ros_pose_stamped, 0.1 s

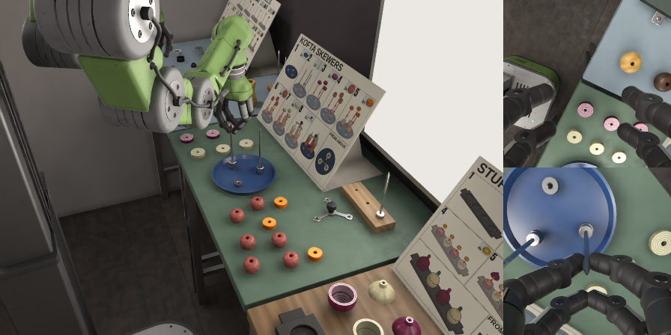R 416 212 133, 0 1 -100, -66 75 1, 0, tips 18 -8 146, 18 8 146, -18 6 145, -18 -5 146. L 288 517 241, 0 0 -100, 93 36 0, 56, tips 18 36 146, 18 -36 146, -18 -35 146, -18 36 146. Base. Camera 11 -794 795, 33 73 -59, 91 -42 -1
right_pose: {position: {x: 0.4164, y: 0.2124, z: 0.1334}, orientation: {x: -0.354, y: 0.935, z: 0.006, w: 0.003}}
right_gripper: {position: 0.0000}
right_thumb: {thumb_x: 0.0180, thumb_y: -0.0075, thumb_z: 0.1459}
right_index: {index_x: 0.0184, index_y: 0.0079, index_z: 0.1457}
right_middle: {middle_x: -0.0184, middle_y: 0.0055, middle_z: 0.1452}
right_ring: {ring_x: -0.0184, ring_y: -0.0048, ring_z: 0.1455}
left_pose: {position: {x: 0.2879, y: 0.5168, z: 0.2406}, orientation: {x: 0.564, y: 0.826, z: 0.002, w: 0.001}}
left_gripper: {position: 0.0562}
left_thumb: {thumb_x: 0.0180, thumb_y: 0.0363, thumb_z: 0.1464}
left_index: {index_x: 0.0184, index_y: -0.0359, index_z: 0.1464}
left_middle: {middle_x: -0.0184, middle_y: -0.0354, middle_z: 0.1465}
left_ring: {ring_x: -0.0184, ring_y: 0.0358, ring_z: 0.1464}
base: {forward: 0.0000, left: 0.0000, turn_left: 0.000}

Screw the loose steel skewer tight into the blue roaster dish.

right_pose: {position: {x: 0.4198, y: 0.2036, z: 0.1335}, orientation: {x: -0.113, y: 0.994, z: 0.005, w: 0.004}}
right_thumb: {thumb_x: 0.0188, thumb_y: 0.0074, thumb_z: 0.1380}
right_index: {index_x: 0.0184, index_y: -0.0125, index_z: 0.1349}
right_middle: {middle_x: -0.0184, middle_y: -0.0143, middle_z: 0.1343}
right_ring: {ring_x: -0.0184, ring_y: 0.0153, ring_z: 0.1345}
left_pose: {position: {x: 0.2877, y: 0.5169, z: 0.2405}, orientation: {x: 0.564, y: 0.826, z: 0.002, w: 0.001}}
left_gripper: {position: 0.0561}
left_thumb: {thumb_x: 0.0180, thumb_y: 0.0364, thumb_z: 0.1464}
left_index: {index_x: 0.0184, index_y: -0.0358, index_z: 0.1461}
left_middle: {middle_x: -0.0184, middle_y: -0.0364, middle_z: 0.1465}
left_ring: {ring_x: -0.0184, ring_y: 0.0364, ring_z: 0.1464}
base: {forward: 0.0000, left: -0.0001, turn_left: 0.000}
